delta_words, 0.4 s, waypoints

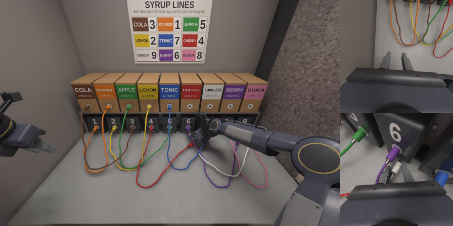R 128 499 572, -42 71 56, 80 0 60, 33. L -386 298 280, 0 90 43, 100 0 0, 30. Base. Head 0 31. Camera 515, 0 52 86, 100 0 0

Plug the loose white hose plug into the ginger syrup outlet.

R right 1 up 1 tipaway 0 close 14 L right 0 B500500500 E500501
